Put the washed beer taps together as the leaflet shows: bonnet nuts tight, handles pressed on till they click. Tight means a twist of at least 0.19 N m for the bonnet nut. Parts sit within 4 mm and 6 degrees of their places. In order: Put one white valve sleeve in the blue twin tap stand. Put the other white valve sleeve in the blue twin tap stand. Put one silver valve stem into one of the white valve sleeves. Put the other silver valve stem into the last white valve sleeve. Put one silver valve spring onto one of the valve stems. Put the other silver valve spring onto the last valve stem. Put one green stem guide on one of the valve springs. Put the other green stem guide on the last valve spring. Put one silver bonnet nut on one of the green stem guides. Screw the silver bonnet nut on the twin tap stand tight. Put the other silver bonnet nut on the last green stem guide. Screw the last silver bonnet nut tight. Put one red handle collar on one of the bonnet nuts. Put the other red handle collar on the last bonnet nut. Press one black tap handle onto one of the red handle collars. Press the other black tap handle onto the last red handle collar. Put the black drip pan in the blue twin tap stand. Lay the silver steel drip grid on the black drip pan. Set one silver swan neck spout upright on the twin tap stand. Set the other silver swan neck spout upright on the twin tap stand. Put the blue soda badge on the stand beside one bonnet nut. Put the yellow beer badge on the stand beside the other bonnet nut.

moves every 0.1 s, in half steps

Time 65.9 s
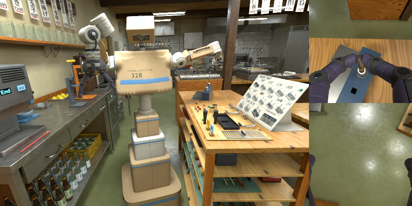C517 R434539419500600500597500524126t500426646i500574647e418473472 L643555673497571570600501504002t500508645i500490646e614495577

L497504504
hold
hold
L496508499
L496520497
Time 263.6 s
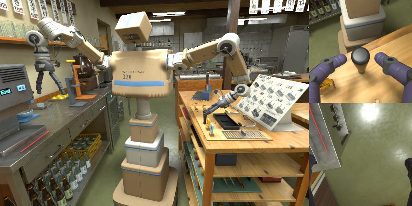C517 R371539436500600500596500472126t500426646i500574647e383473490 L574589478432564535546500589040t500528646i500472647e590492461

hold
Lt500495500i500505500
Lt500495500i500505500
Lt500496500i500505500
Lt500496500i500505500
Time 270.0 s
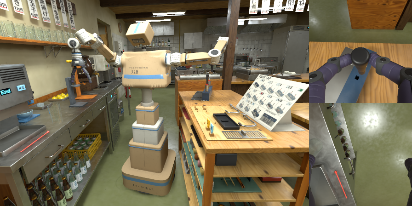C517 R373539517500600500596500471126t500426646i500574647e386473570 L643531660497564577600500504018t500518645i500483646e613510573

B463491499
B472493499
B482495500
B492498500
hold
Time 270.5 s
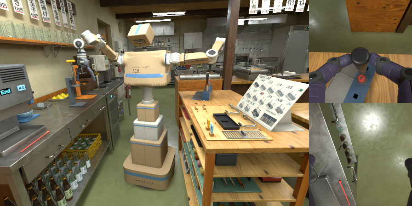C517 R373539531500600500596500471126t500426646i500574647e386473584 L643531673497564576600500504018t500518645i500483646e613510586

hold
hold
hold
hold
hold
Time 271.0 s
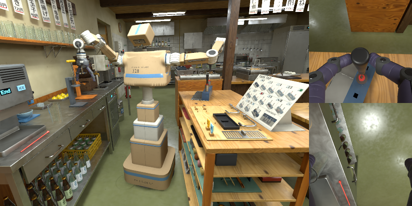C517 R373539530500600500596500471126t500426646i500574647e386473584 L643531673497564577600500504018t500518645i500483646e613510586

hold
L498516508
L497536514500498500500
L497542516
L497542516500498500500
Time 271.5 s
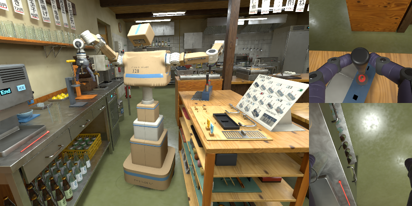C517 R373539530500600500596500471126t500426646i500574647e386473584 L643538674497564577600500504018t500518645i500483646e612508582

L498534512
L499522506
L499510504
hold
hold
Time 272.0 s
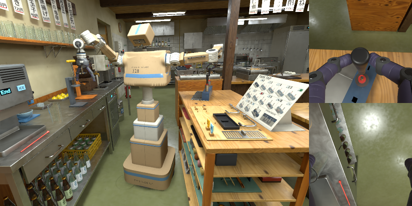C517 R373539530500600500596500471126t500426646i500574647e386473584 L643544676496564577600500505018t500518645i500483646e612507580

hold
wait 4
L499506494
L499514485
L498518487
L498518498
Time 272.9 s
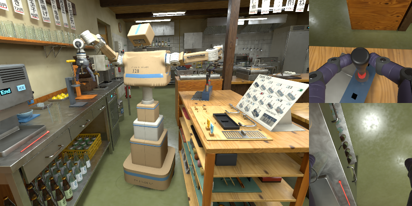C517 R373539530500600500596500471126t500426646i500574647e386473584 L643547673496564577600500505018t500518645i500483646e611505577

L498518502
L497520504
L499518504
L499514504
L500508502
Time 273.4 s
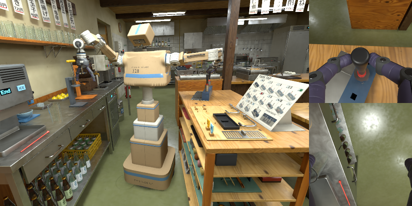C517 R373539530500600500596500471126t500426646i500574647e386473584 L643553673496564577600500505018t500518645i500483646e610506576

L498502502
hold
hold
L499500504t500476489i500535481
L499504504t500473486i500539477
L500506502t500472486i500540476
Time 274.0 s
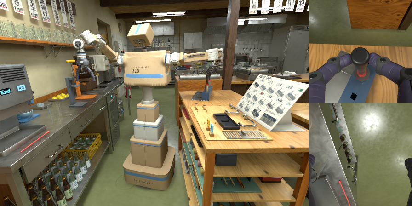C517 R373539530500600500596500471126t500426646i500574647e386473584 L643553673496564577600500505018t500517645i500483646e610506576

L500506502
L498508502
L499512504
L499514504
L500518502
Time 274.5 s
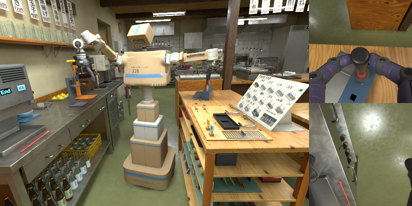C517 R373539530500600500596500471126t500426646i500574647e386473584 L643554673497563577600499505018t500517645i500483646e610506576

hold
hold
L500510502
L500504502
L500498502
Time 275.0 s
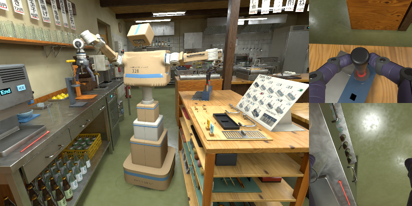C517 R373539530500600500596500471126t500426646i500574647e386473584 L643554673496564577600500505018t500517645i500483646e610506576

L497492504
L497488504
L497484504
L497484504
L497484504
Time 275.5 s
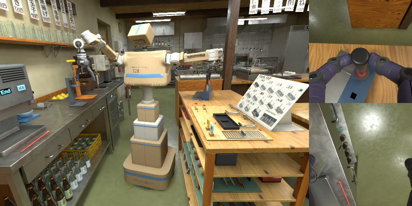C517 R373539530500600500596500471126t500426646i500574647e386473584 L643553673496565576600500505018t500517645i500483646e610506576

hold
hold
L498490502
L498494502
hold
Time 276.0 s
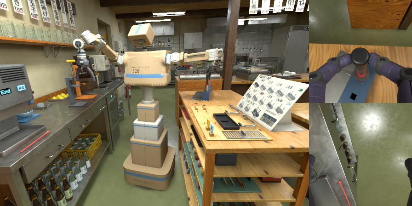C517 R373539530500600500596500471126t500426646i500574647e386473584 L643553673496564577600500505018t500517645i500483646e610506576

L498494502
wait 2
Lt500479490i500532484
Lt500492497i500512496
Lt500501500i500499500
Lt500503500i500497500
Lt500504500i500495500
Lt500508500i500492500
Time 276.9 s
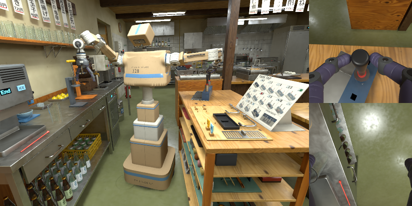C517 R373539530500600500596500471126t500426646i500574647e386473584 L643552673496564577600500505027t500522646i500478647e610506576

hold
Lt500504500i500496500
Li500499500
hold
hold
L498474502
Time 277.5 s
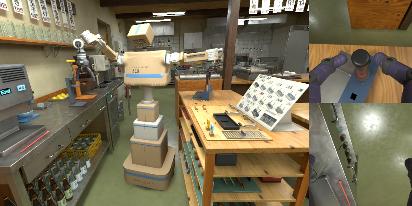C517 R373539530500600500596500471126t500426646i500574647e386473584 L643553673496564577600500505038t500528646i500473647e610506576

L498448500t500496500i500504500
L496424491t500493498i500511497
L493414476498502500500t500497500i500503500
L486428446498506500500t500491498i500514496
L481456421496510501500t500501501i500497501
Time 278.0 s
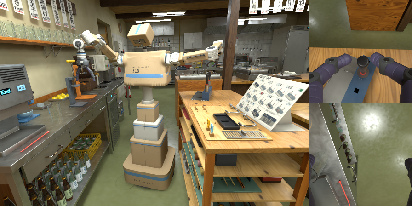C517 R373539530500600500596500471126t500426646i500574647e386473584 L642535666499564576600499502024t500521645i500481645e608502572

L478482406496514501500
L478506406496516501500i500493502
L478518404496518501500
L476524404496520501500
L476524405495522503500
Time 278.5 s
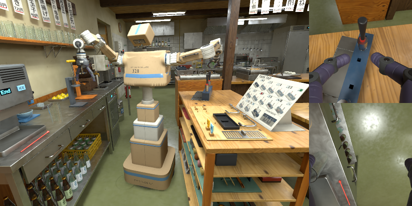C517 R373539530500600500596500471126t500426646i500574647e386473584 L637536639511567574599499485029t500523646i500477646e591500548

L476524405493524503500
L478524408493524503500
L478524408493526503500
L480524408493526503500
L478524408493528503500
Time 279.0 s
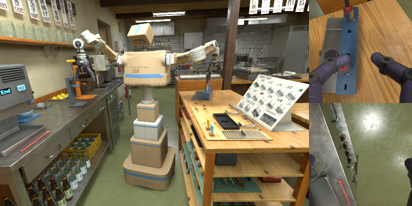C517 R373539530500600500596500471126t500426646i500574647e386473584 L631544612527570566592500462029t500523646i500477646e570503533

L478524406491530504500
L478524408493530505500
L478524408493530505500
L480524408493532505500
L480524406493532505500
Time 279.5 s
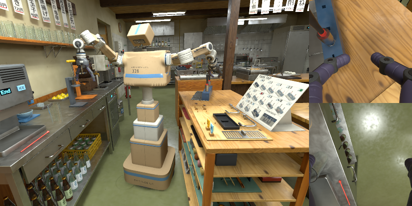C517 R373539530500600500596500471126t500426646i500574647e386473584 L626551585542575551577500436029t500523646i500477646e548506527

L478524406493532505500
L478522408495532505500
L478522406495532507500
L480524408495532507500
L482524409495532505500
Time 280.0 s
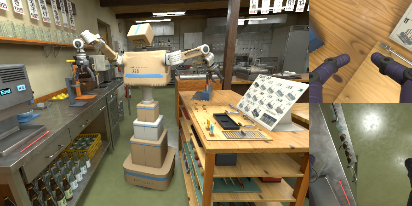C517 R373539530500600500596500471126t500426646i500574647e386473584 L621559558551579534554501416029t500523646i500477646e532509528

L480522408495530505500
L480522408495530507500
L480524406496530507500
L480524406497528505500
L480522408497526505500
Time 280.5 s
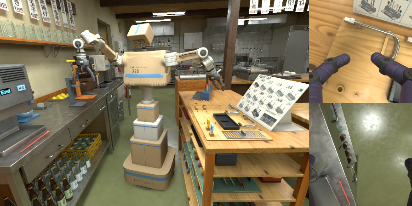C517 R373539530500600500596500471126t500426646i500574647e386473584 L616566531553583517529501404029t500523646i500477646e526510529

L480522408497526505500
L482522409497524504500
L482524407497522504500
L482524409497520505500
L482526407497518505500
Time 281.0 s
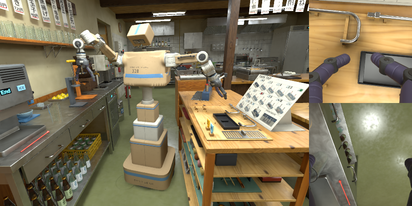C517 R373539530500600500596500471126t500426646i500574647e386473584 L610574504552585505508501400029t500523646i500477646e528511528

L483532409497516504500
L484538415498514502500
L488540436498510502500
L491542455498508502500
L496534479
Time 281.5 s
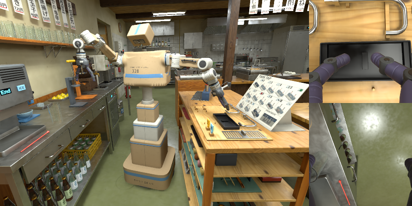C517 R373539530500600500596500471126t500426646i500574647e386473584 L606585483550587500497501400029t500523646i500477646e538514527

L499524496
L500510502
L499500504
L501496506498500500500
hold
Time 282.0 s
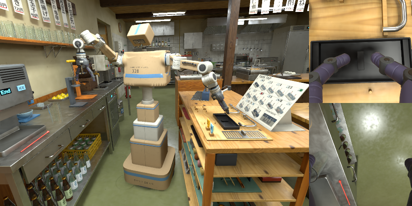C517 R373539530500600500596500471126t500426646i500574647e386473584 L606589482550587499497500400029t500523646i500477646e539516527

L499496504
hold
L497500504
L497514504
L495528505
L495538505
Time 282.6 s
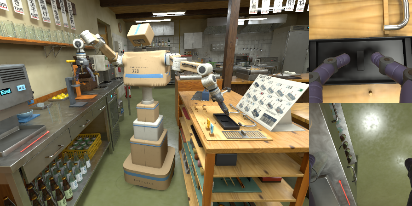C517 R373539530500600500596500471126t500426646i500574647e386473584 L606593482550587499497500400029t500523646i500477646e539518527

L493542505
L497538505
L497528504
L497520504
L497514504
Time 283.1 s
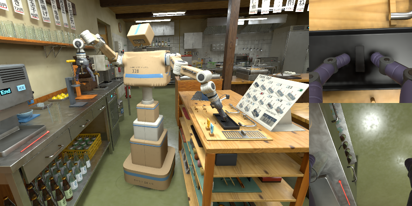C517 R373539530500600500596500471126t500426646i500574647e386473584 L605603482550587499497500400029t500523646i500477646e541524528

hold
hold
Lt500496500i500505500
hold
Lt500496500i500505500
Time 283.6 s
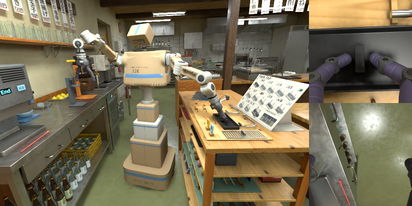C517 R373539530500600500596500471126t500426646i500574647e386473584 L605604482550587498497500400023t500520646i500480646e541525528

Lt500496500i500505500
Lt500496500i500505500
Lt500496500i500505500
Lt500496500i500505500
Lt500496500i500499500
